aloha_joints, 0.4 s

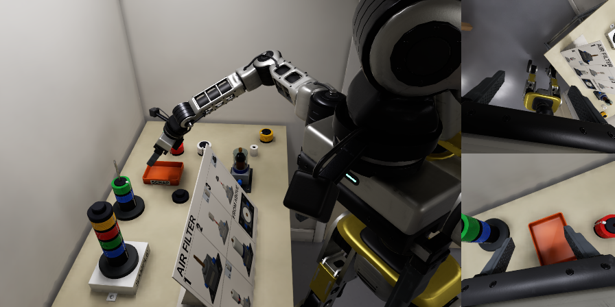R joints 94 103 -117 91 -121 39 51, 341 -673 926, 42 -40 -81, -70 -72 0, 86. L joints 159 18 -129 73 -28 105 -141, 381 132 1372, 0 0 -100, 0 -100 0, 110. Torso joints 469. Base. Camera 575 255 1655, -38 -68 -62, -86 51 -3
[2.779, 0.308, -2.259, 1.266, -0.489, 1.835, -2.455, 1.00, 1.639, 1.802, -2.046, 1.586, -2.103, 0.685, 0.884, 0.78, 0.469, 0.000, 0.000, 0.000]

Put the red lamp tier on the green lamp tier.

[2.779, 0.308, -2.259, 1.266, -0.489, 1.835, -2.455, 1.00, 1.603, 1.736, -2.068, 1.366, -1.985, 0.850, 1.169, 0.78, 0.469, 0.000, 0.000, 0.000]
